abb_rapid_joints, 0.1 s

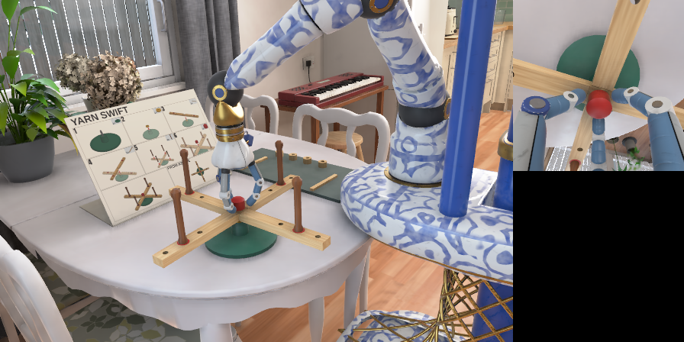R joints 92 -38 131 105 35 55 -144, 339 353 96, -1 -1 -100, -98 22 1, 39, tips 0 -27 146, 24 14 146, -24 14 147. Torso joints 462. Base. Camera -236 958 499, 60 -71 -37, -78 -63 -6
MoveAbsJ [91.8,-37.7,130.9,104.7,34.8,54.7,-143.7], vmax, fine, tool0;
g_MoveTo 38.7;
Set_thumb [0.0,-27.2,146.3];
Set_index [23.9,14.1,146.3];
Set_middle [-23.5,13.6,146.7];
Set_torso [462.2];
Set_base [0.0,0.0,0.0];

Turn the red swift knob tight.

MoveAbsJ [91.8,-37.8,130.9,104.7,34.9,54.7,-143.4], vmax, fine, tool0;
g_MoveTo 38.3;
Set_thumb [0.0,-26.2,146.3];
Set_index [23.3,14.0,146.6];
Set_middle [-22.0,12.6,146.8];
Set_base [-0.1,0.1,0.0];
